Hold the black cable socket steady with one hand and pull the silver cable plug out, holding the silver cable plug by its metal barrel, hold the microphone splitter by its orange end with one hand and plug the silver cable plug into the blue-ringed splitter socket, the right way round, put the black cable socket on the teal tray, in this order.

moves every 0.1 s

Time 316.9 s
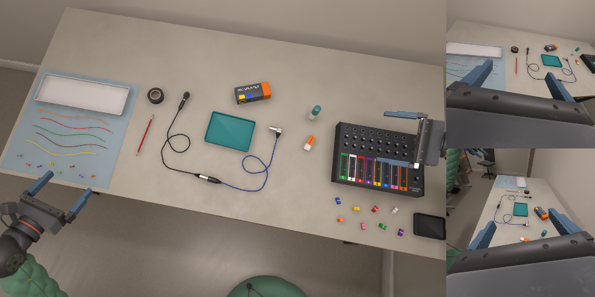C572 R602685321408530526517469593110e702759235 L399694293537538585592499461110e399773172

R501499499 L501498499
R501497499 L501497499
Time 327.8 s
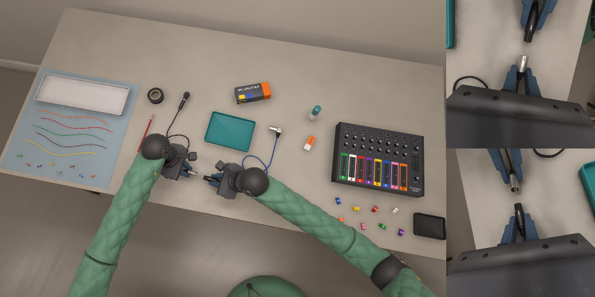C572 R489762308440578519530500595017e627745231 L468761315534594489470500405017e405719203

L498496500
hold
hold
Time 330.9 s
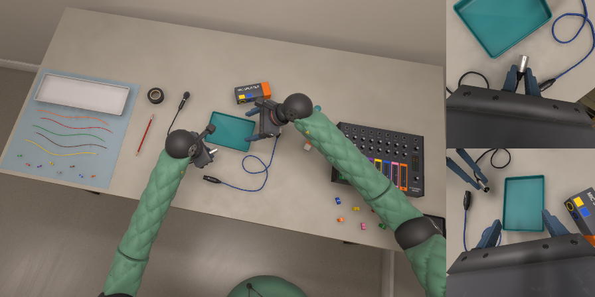C572 R521744353438578503504500600084e639721259 L489752330532593517550498414017e425733208

R529494546500494499500 L522499514500481500500
R530495547500493499500e486472527 L523498515500480500500
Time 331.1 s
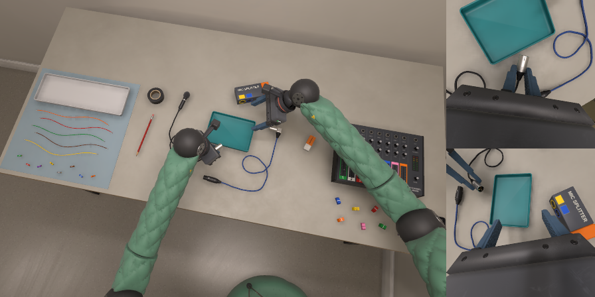C572 R527743363438578499500500600084e639716264 L493752333530593521561498421017e430736210

R530495547501493500500 L523499514500480500500
R529495545501494500500 L522499514500481500500
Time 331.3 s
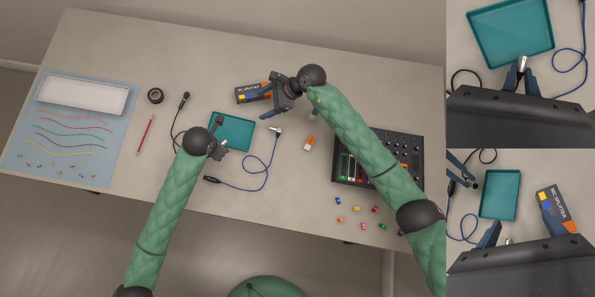C572 R533742373438578496494500600084e636711269 L498752337527593525572497431017e436739212

R528495545501494499500 L522498514500481500500
R526498544500494499500 L523498514500481500500
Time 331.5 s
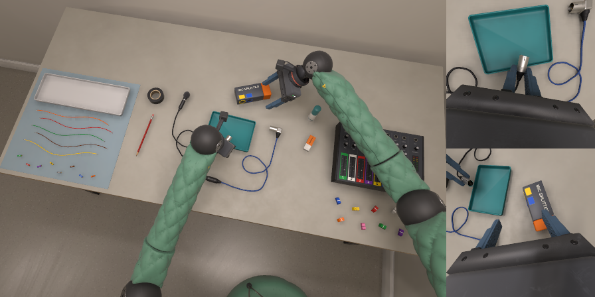C572 R539742383438578494490500599084e634704275 L502752340523593528581497442017e441740214

R520504535500494500500 L522499513500481500500e521501518
R512510524501495500500 L521499513500481500500e511495521
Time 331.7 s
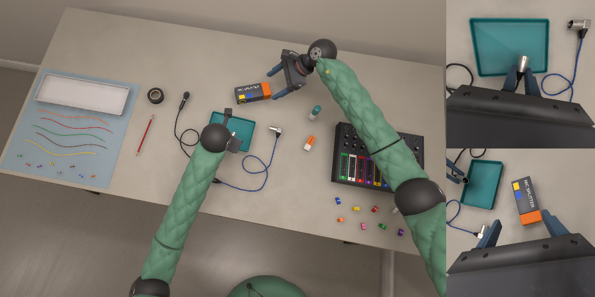C572 R543742391438578490485501599084e629697280 L507753343520593530588497453017e446741217

R505513514501496499500 L522498514500480500500e509492524
R499512505 L523498514501481500500e511491525
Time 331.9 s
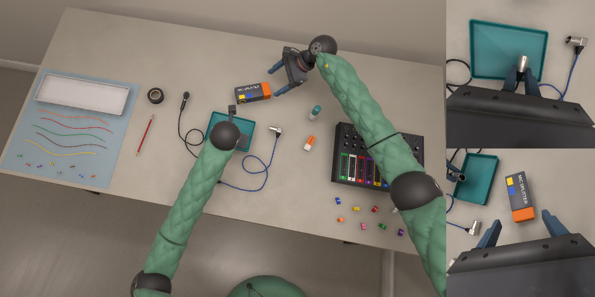C572 R544746395439578489482500598084e624693282 L511753346515593533594497466017e447740221

R499508499500499499500 L522498513501481500500e511491525
L522498513500481500500e513490527
